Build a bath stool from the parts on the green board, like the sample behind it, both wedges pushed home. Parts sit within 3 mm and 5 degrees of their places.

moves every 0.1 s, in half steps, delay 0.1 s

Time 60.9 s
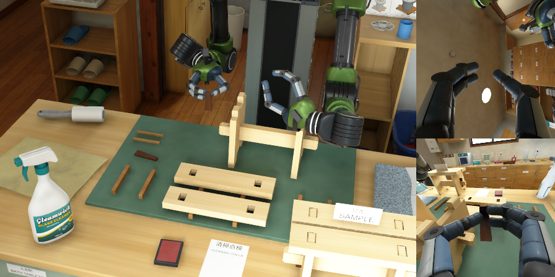C536 R504715601505512401401492494006t500487628i512510630m488511630e515749724 L545688575439447558435576502026t500522646i512479646m488479646e605730623

R535432477430470544500
R538436481428472542500
R541440483428472542500
R543442484427474541500
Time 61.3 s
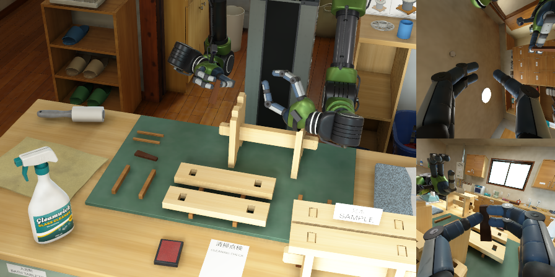C536 R511703597524475406408463487006t500487628i512510630m488511630e512750718 L545688575439447558435576502026t500522646i512479646m488479646e605730623

R547446485427474541500
R552448485426476539500
R553452486426476539500
R558456487424478538500
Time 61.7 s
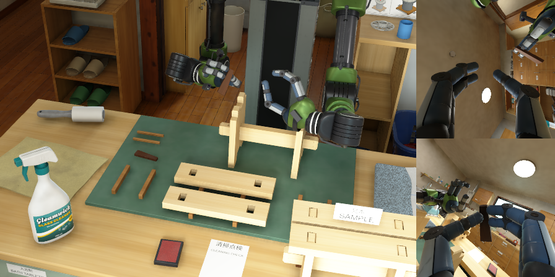C536 R520693595545446429421439496006t500487628i512510630m488511630e508750707 L545688575439447558435576502026t500522646i512479646m488479646e605730623

R560458488424478538500
R564460488424478535500
R564464488425478533500
R563468490430480529500
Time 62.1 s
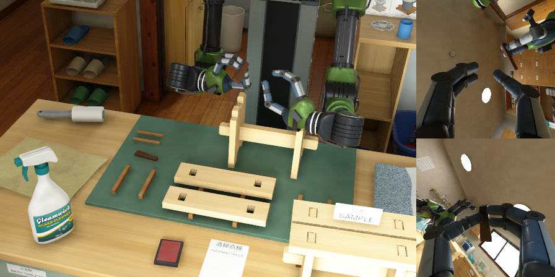C536 R531686593565433464434427517006t500487629i512510630m488511630e503749691 L545688575439447558435576502026t500522646i512479646m488479646e605730623

R557472491439482526500
R545478495452488520500
R533486497468492513500
R519492500483496508500
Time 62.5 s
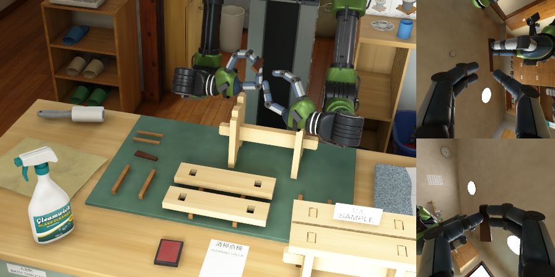C536 R539682593575434491440427534006t500487629i512510630m488511629e502746679 L545688574439446558435576502026t500522646i512479646m488479646e605730623

hold
hold
hold
Ri500487491
hold
